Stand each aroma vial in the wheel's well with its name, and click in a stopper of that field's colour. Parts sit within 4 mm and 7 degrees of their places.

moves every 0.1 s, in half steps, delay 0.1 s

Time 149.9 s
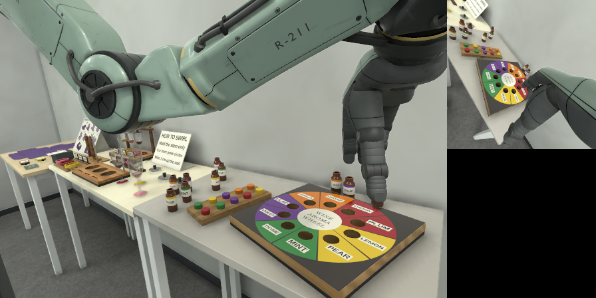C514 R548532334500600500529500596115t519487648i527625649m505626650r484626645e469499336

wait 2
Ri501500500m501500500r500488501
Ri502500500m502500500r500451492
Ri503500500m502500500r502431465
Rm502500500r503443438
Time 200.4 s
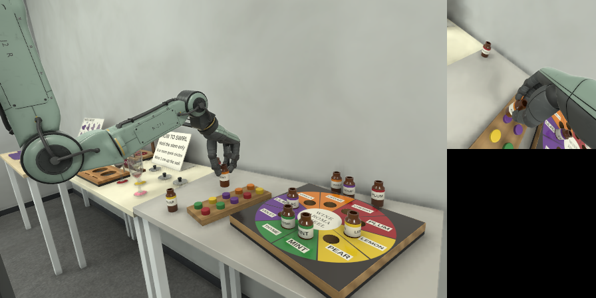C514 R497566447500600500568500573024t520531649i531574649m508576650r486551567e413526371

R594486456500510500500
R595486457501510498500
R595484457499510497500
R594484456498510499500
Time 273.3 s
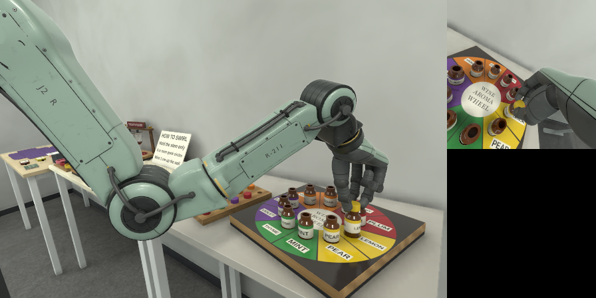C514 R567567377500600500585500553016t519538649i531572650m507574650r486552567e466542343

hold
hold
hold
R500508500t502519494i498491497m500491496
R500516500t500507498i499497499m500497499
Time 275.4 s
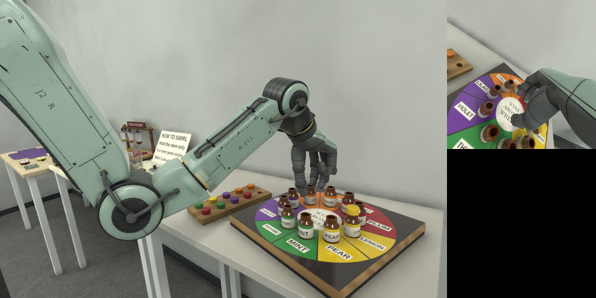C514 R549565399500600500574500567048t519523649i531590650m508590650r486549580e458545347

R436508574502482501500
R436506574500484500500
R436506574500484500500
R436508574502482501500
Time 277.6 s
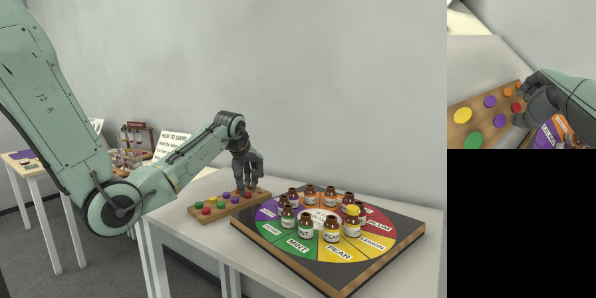C514 R512583442500600500547500588043t519525649i531587650m508587650r486549580e443548355

R502522501t500505500i500494500m500494500
R500514500t500505500i500495500m500494500
Rt500505500i500494500m500494500
Rt500506500i500494500m500494500
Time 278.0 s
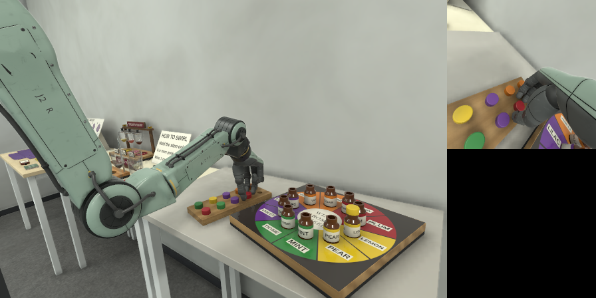C514 R513586442500600500547500588030t519530649i530580650m508580650r486549580e443548354

Rt500506500i500494500m500494500
Rt500506500i500494500m500494500
Rt500507499i500494499m500500499
Rt500504499i500494500
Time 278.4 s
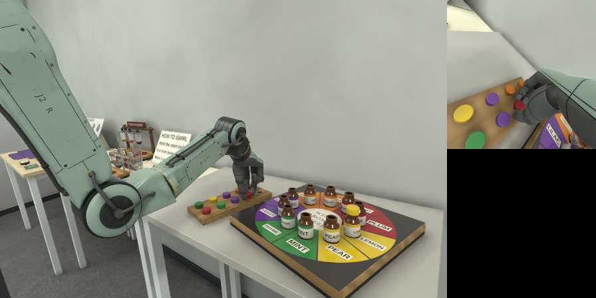C514 R513586442500600500547500588020t519534650i531573650m508574651r486549580e443548354

Rt501510497i500497499m500494498
Rt503523493i498491497m500487496r500500497
Rt505535487i497485494m499482493
Rt505537485i497483493m499482491r500500496
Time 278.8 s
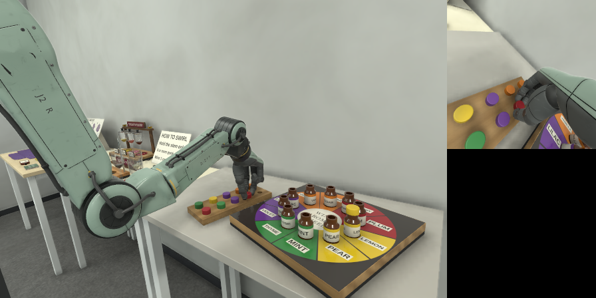C514 R513586442500600500547500588017t519536649i531571650m508573650r486549577e443548354

Rr500500497
Rm499482492r500500497
Rr500500497
R500500500r500501497
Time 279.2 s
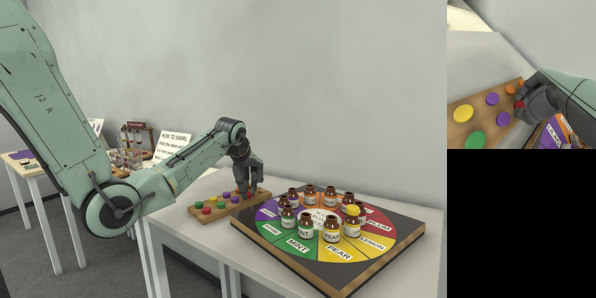C514 R513586442500600500547500588016t519537649i531571650m508573650r486549573e443548354

R500490500
R501474498t504532488i497484494m499483492r500501497
R504448498500502500500t503525492i497488495m500486494r500501497
R509428492r500501497
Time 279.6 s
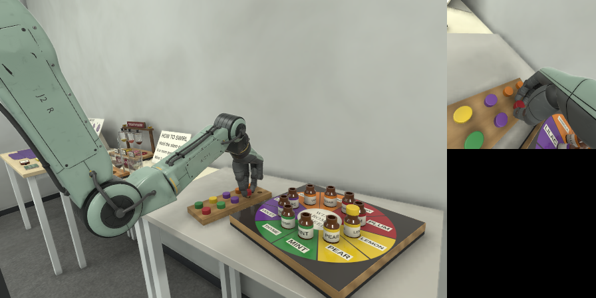C514 R513582442500600500547500588016t519537649i531571650m508573650r486550570e443548354

R524420478500508500500t503527491i497487495r500501498
R541426464499514502500t504531489i498485495m499484493r500501499
R559446450499518502500t504535487i497484494m498483492
R572468441500522500500t504536485i497483493m498482491
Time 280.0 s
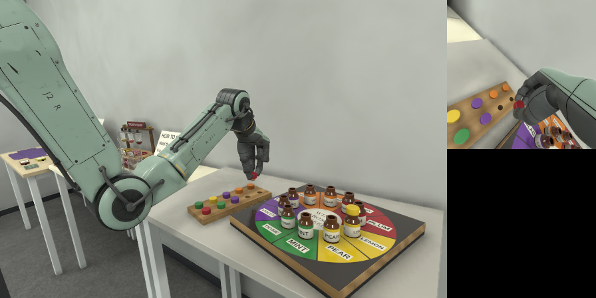C514 R521565435500600500555500583016t519537649i531571650m508573650r486552568e450546357

R576484436500522500500t504536486
R578492435499522502500t504532488i497484494m500483493
R578498435499524502500t504531488i497485494m500484493
R578496435498524499500t504532488
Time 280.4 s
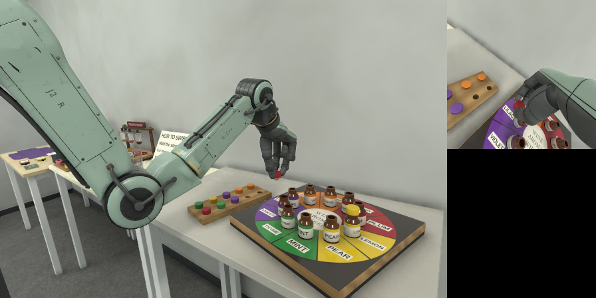C514 R538563420499600500569500572016t519537649i531571650m508573650r486552568e456544355

R576496434498524499500t504536485i496483493m499482491
R575496435498524499500
R576496436500524497500t505535486
R578496435500524497500
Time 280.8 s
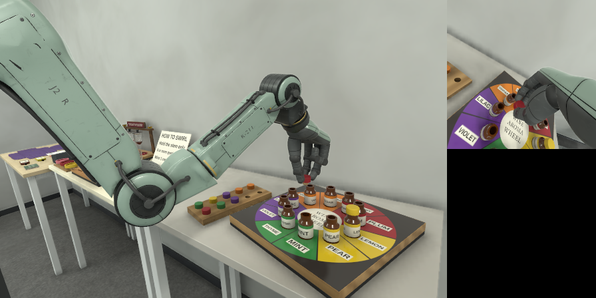C514 R553562408499600500580501561016t519537649i531571650m508573650r486552568e461542353

R578496435498524499500
R573498437498524499500
R568504443498522499500
R558510452498518499500
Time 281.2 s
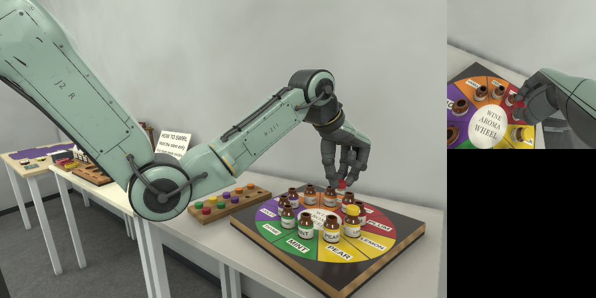C514 R570562393499600500589500545016t519537649i530571650m508573650r486552568e470539351

R532516472498510499500
R511518491500504497500
R500514500t504533488i497484494m499483493
R499508502t503526491i498488495m499487494r500500499
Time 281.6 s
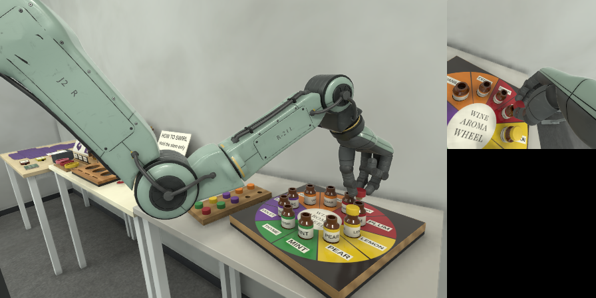C514 R576565388500600500592500539016t519537649i530571650m508573650r486552568e473538350

R499504502500500500500
hold
hold
hold
hold
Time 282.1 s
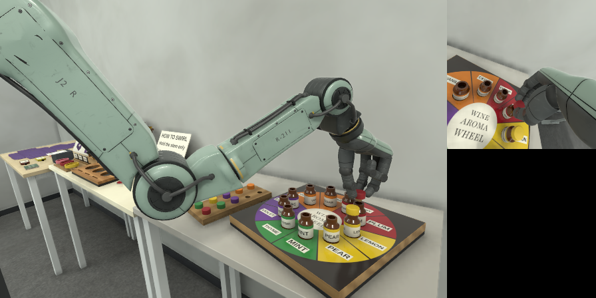C514 R576566388500600500592500539016t520537649i531572650m507573650r486552567e473538350

R501506498
R501514498
R501518498
R500516500
Rt502525492r500500501
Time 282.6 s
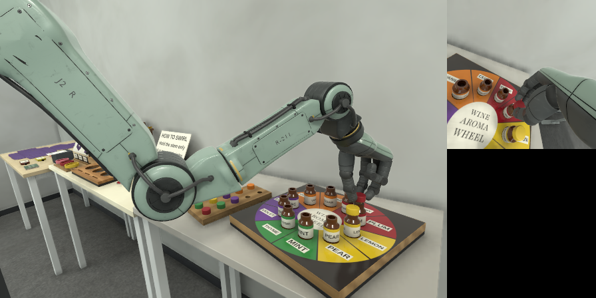C514 R577568388500600500592500539016t520537649i531572650m507573650r486552567e472538349

R500502500
hold
hold
R500510500
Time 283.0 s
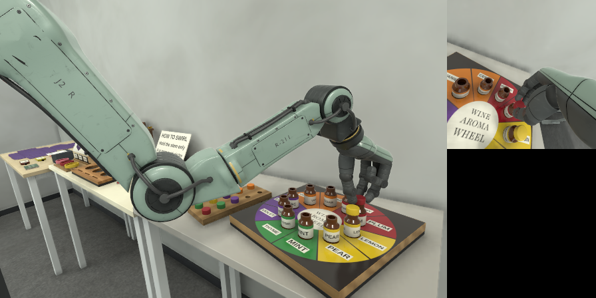C514 R576569388500600500592500539016t519537649i531571649m507573650r486552567e472538349

R498518499
R498526499t502528491i498487496m500487495
R498534499t503531489i497485495m500485494
R498534499t504535486m499483493
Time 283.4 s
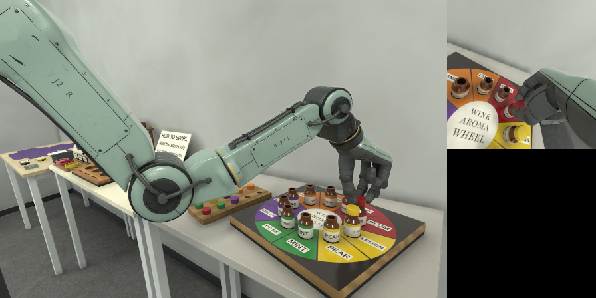C514 R577570388501600500592499539016t519537649i531571649m508573649r486552568e472538349

Rt504537485i497484494m499483492
hold
hold
R498526499
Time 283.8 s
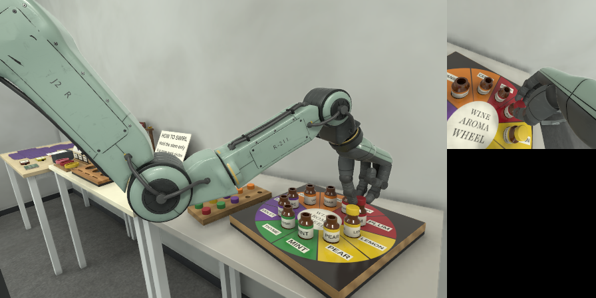C514 R577570388501600501592499539015t519537649i531571650m507573649r486552568e471538349

R498518499
R500504500
R500490500
R500484500
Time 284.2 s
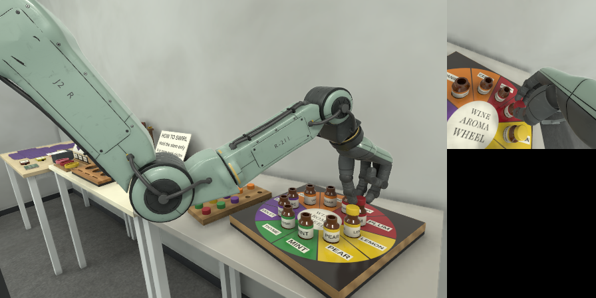C514 R576570388500600500592500539015t519537649i531571650m507573650r486552568e472539349

R500482500t503529489i497487495m500485494r500500499
Rt503526491i497488496m500487495
R500494500
hold
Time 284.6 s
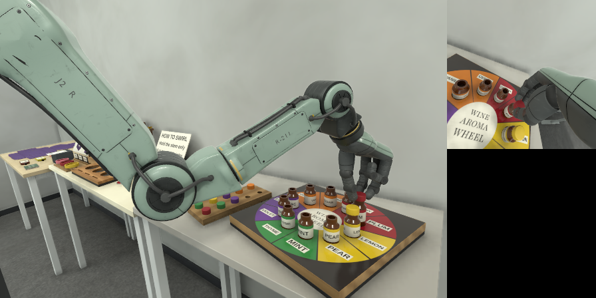C514 R576567388500600500592500539016t520537649i531572650m508574650r486552567e472538349

hold
Rt503527490i498487495m499485493r500500501
Rt503531488i497485494m499484492
Rt503534487i497483494m499482492
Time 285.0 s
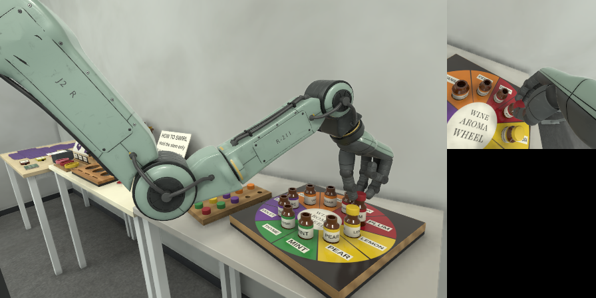C514 R577567388500600500592500539016t520537649i531572650m508574650r486552567e473538349

Rt504535486m499482492
Rt503527490i498487495m500486494
R500508500t501509497i499496498m500495498
R498518499t500499500i499501500m501500500
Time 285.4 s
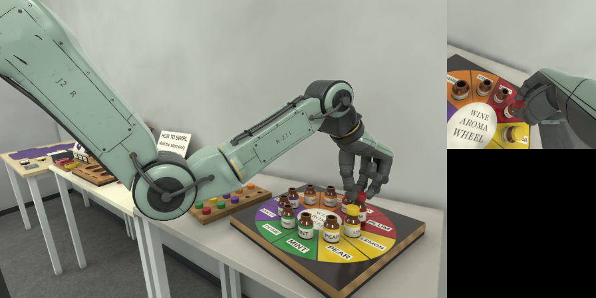C514 R577567388500600500592500539016t520537649i532571650m507573650r486552568e473538349

R497518500m500501500
R500510500t499500500i500501500m500501500
Rt500500499i500501500m500501500
Rt500498500i500503500m500503500
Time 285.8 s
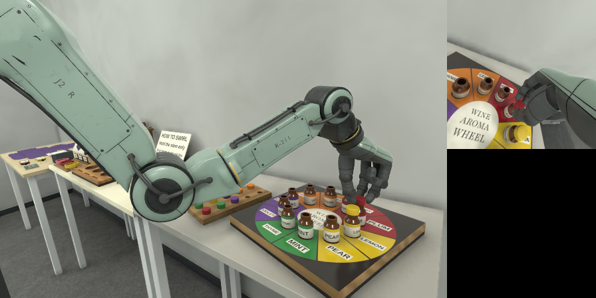C514 R577570388500600500592500539020t520534649i531573650m507575650r486552568e472538349

Rt500495500i500509500m500507500r500499503
R500500500t500492500i500512500m500510500r500499506
R500488500t500491500i500511500m501510500r500499506
R496476502t500493500i500508500m501508500r500499506
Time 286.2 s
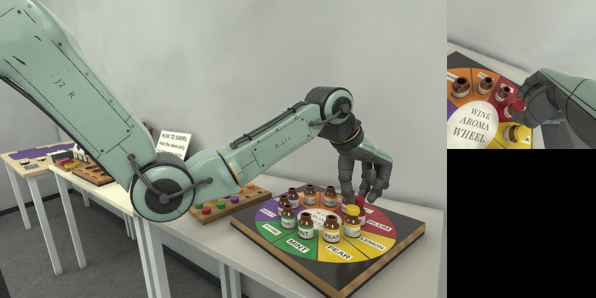C514 R576570388500600500592500539036t520528649i531584650m507584650r486550572e472538349

R478468513500494500500r500499506
R457468529500488500500r500498505
R435482541500484500500r500499503
R420500550500480500500
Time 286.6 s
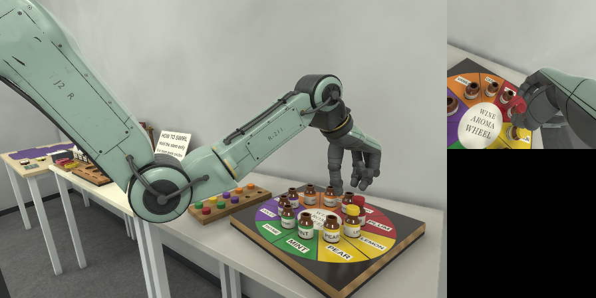C514 R570563392501600500590499544047t519523649i531590650m508590650r486548579e470539350

R413508554499478502500
R414508553500478503500
R414508553502480501500
R414508553502480501500
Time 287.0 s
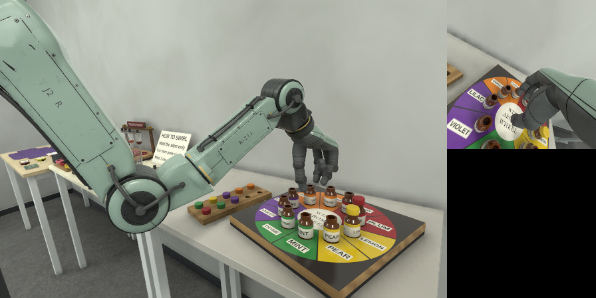C514 R551565404501600500581500558048t519523649i531590650m508590650r486548580e459544351

R413506554500478503500
R416506554500478503500
R416508554500478500500
R416508554500478500500
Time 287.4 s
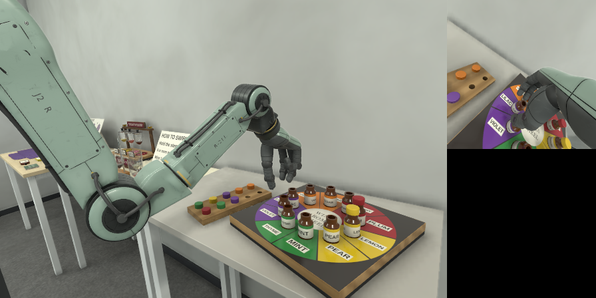C514 R532566416500600500571500570048t519523649i531590650m508590650r486548580e450547351

R414508553500478503500
R414508553502480501500
R419514551502480501500
R424524548502480501500
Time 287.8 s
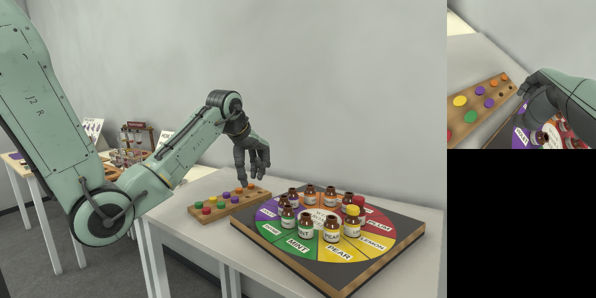C514 R511568429501600499557500582048t519523649i531590650m508590650r486548580e440549350

R442544537500486503500
R462558523500492503500
R484548510502496501500
R496530502
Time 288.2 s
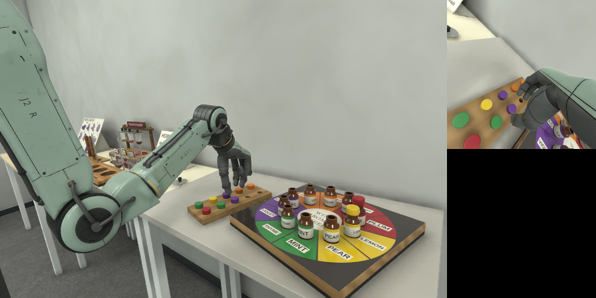C514 R502579435500600499551501586048t519523649i531590650m508590650r486548580e435550347

R500516500
R500508500
hold
hold
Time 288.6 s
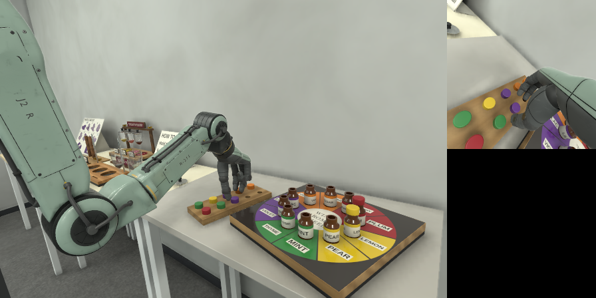C514 R501581435500600500551500586048t519523649i531590650m508590650r486548580e434550347

hold
R500510500t500504500i500496500m500496500
R499522502t500505500i500494500m500494500
R499526502t500505500m500494500
R500522500t500504500i500494500m500494500
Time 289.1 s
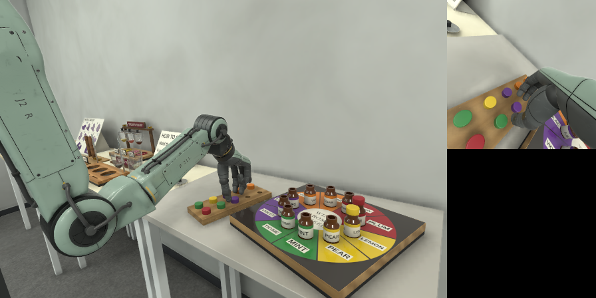C514 R501584435500600500551500586039t520527649i531585650m508585650r486548580e434550346

R500514500t500504500i500494500m500494500
Rt500504500i500494500m500494500
Rt500505500i499494500m500494500
Rt500505500i499494500m500494500
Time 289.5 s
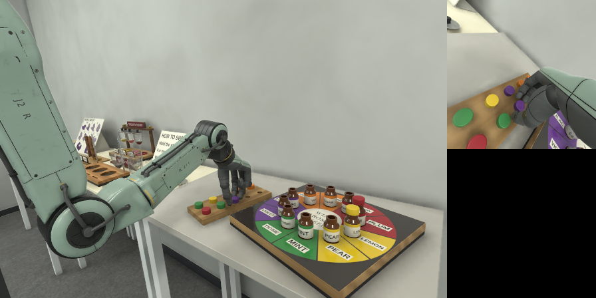C514 R501586435500600500551500586030t520529649i531579650m508579650r486548580e433550346

Rt500506500i500494500m500494500
Rt500506500i500494500m500499500
Rt500501499i500494499m500500499
Rt500504499i500498499m500497499
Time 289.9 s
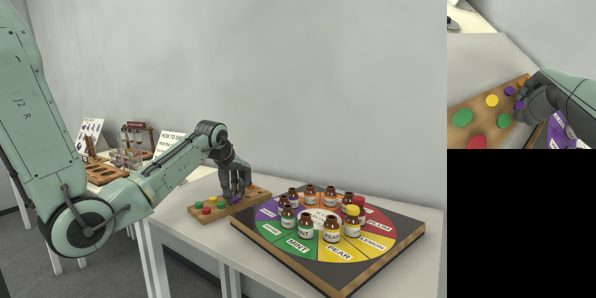C514 R501586435500600500551500586020t520533649i531572650m508574651r486548580e434550346

Rt501516496i499493498m499490497r500500498
Rt503529491i498488495m499485494r500500496
Rt504538485i497483493m499482491
Rt504536486r500500496
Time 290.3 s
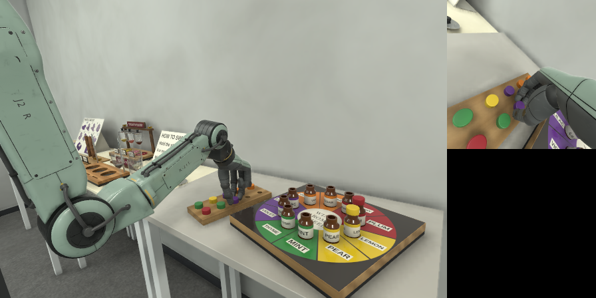C514 R501586435500600500551500586017t520535649i531570650m508573650r486549578e433550346

Rm499482491r500500497
Rr500500497
R500500500r500501497
R500488500
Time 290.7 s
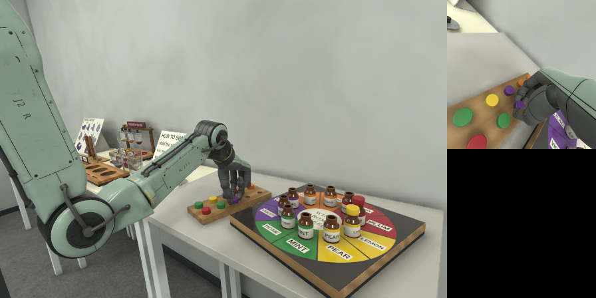C514 R501586435500600500551500586015t520536649i532569650m509573650r486549573e433550346

R501472498r500501497
R510444495
R523426491500502500500r500501497
R551432478500508500500
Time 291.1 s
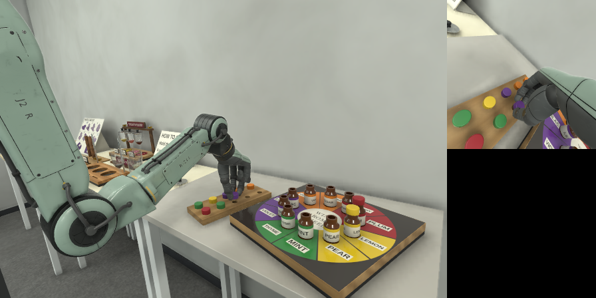C514 R502580434500600500551500586015t520536649i532569650m509573650r486550570e435550347

R575448465500514500500
R588462460499516502500
R592472458499516502500
R596476456500516500500
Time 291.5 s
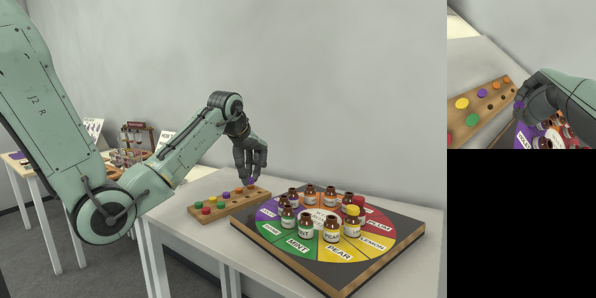C514 R519567427499600500559500581015t520536649i532569650m509573650r486551568e446547352

R593478457498516499500
R588484460498514499500
R575492465500512497500
R545506478500508497500
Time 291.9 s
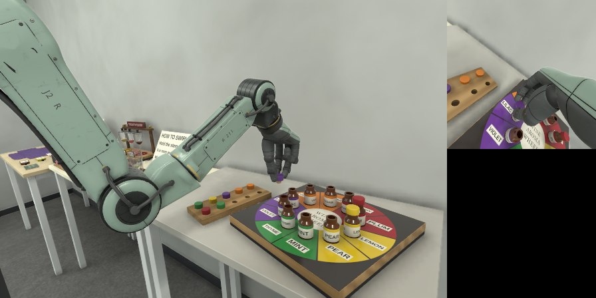C514 R537563418499600500567501574015t520536649i532569650m509573650r486551568e455545354

R515516492
R501514498
R500510500
hold
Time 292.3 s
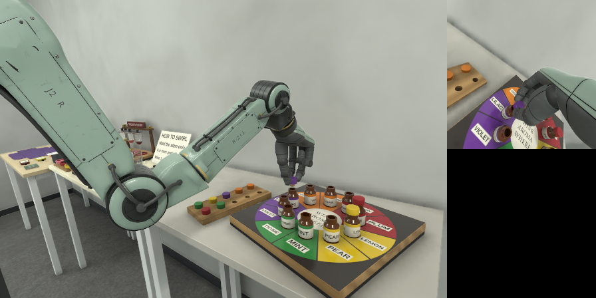C514 R544565415500600500570500572015t520536649i532569650m509573650r486551568e457544353

hold
hold
hold
hold
R500508500
